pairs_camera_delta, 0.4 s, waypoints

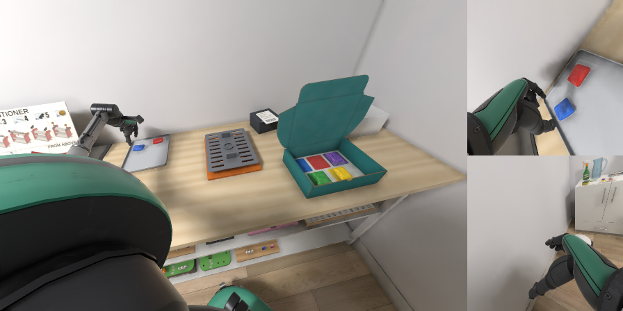R 532 312 147, 76 25 60, 36 61 -71, 96, tips 15 -12 123, 21 106 124, 4 106 125, -13 107 122, -28 104 102. L -493 -82 763, -22 75 63, 7 66 -75, 33, tips 15 -13 125, 15 -80 125, 7 -43 74, -9 -41 66, -22 -39 60. Base. Head 38 36. Camera 473, -8 -74 -67

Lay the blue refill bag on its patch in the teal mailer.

R: position x=+0 y=+0 z=+0 | L: position x=+9 y=+33 z=+31 rotation rx=+0.0 ry=-0.4 rz=-0.3 grip=+1 thumb thumb_x=+0 thumb_y=-1 thumb_z=+0 middle middle_x=+0 middle_y=+0 middle_z=-1 ring ring_x=+0 ring_y=+0 ring_z=-1 little little_x=+0 little_y=+0 little_z=+0 | base forward=+0 left=+0 turn_left=+0.0 | head pan=-0.1 tilt=+0.1
